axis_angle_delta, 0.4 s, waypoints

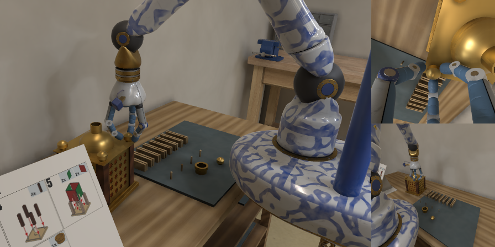R 464 212 169, 0 -1 -100, 100 -8 0, 26, tips 0 -22 147, 17 11 145, -18 11 147. Base. Camera -58 820 542, 46 -80 -39, -85 -52 6

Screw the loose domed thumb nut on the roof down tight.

position: -0.1 0.0 0.0; rotation: 0.00 0.01 1.00 56.2; gripper: 2.6; thumb: 0.0 0.0 -0.1; index: 0.0 0.0 0.0; middle: 0.1 0.0 0.0
base: 0.0 0.0 0.0
